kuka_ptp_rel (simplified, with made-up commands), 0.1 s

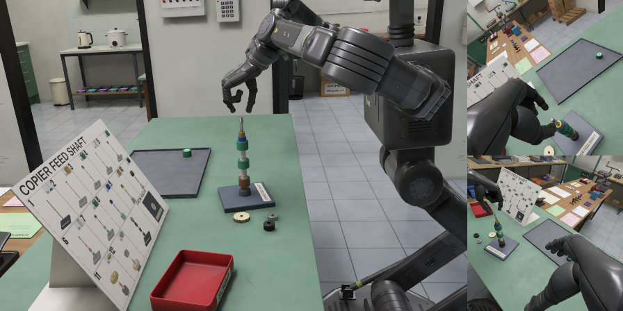R joints 121 71 -80 118 115 -73 39, 375 -193 338, -16 39 -91, 92 39 0, 96, tips 15 -12 123, 21 106 124, 4 106 125, -13 107 122, -28 104 102. L joints 127 51 -99 119 86 -69 68, 451 129 266, -2 -17 -98, -99 13 0, 14, tips 15 -26 125, 15 -68 126, 7 -44 74, -10 -40 66, -21 -39 59. Torso joints 250. Base. Camera 364 1199 540, 10 -93 -35, -99 -8 -6

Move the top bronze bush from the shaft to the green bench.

L: PTP_REL {A1 -0.86, A2 0.37, A3 -0.43, A4 0.82, A5 -1.30, A6 0.60, A7 0.65}
L: GRIP(14.6)
